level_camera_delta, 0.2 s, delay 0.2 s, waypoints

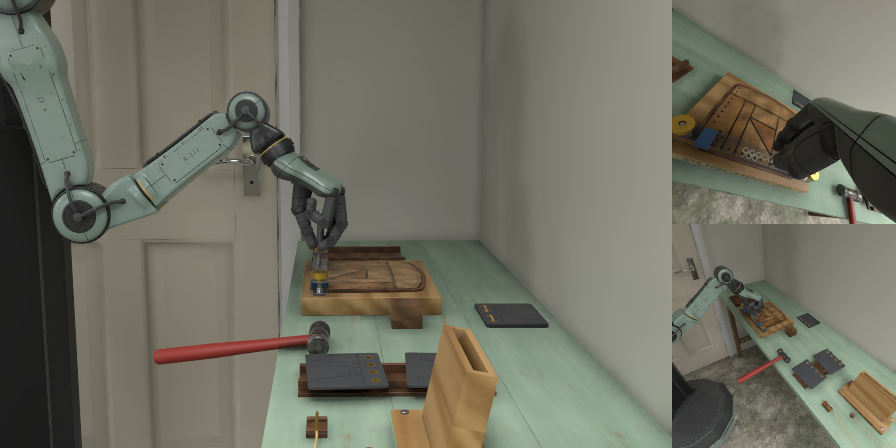R -31 283 1512, 0 100 0, 98 0 -20, 2, tips 20 45 148, 31 65 150, 8 65 150, -13 51 68. Base. Camera 1210, 0 16 99, 100 0 0

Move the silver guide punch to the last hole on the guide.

R500510500500500500498t500508497i499496498m500496498r500499501 B500500500
